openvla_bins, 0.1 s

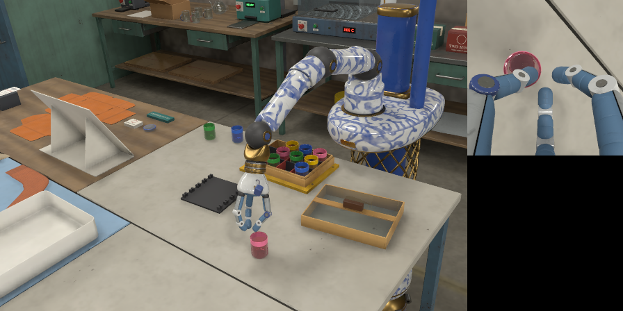R 44 194 1308, -9 99 10, -91 -12 40, 19, tips 0 -18 146, 15 9 146, -15 9 146. Base. Camera 887, -8 -88 -47

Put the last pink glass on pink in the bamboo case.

129 130 130 128 128 128 35 128 128 128 128 128 128 128 128 128 128 128 128
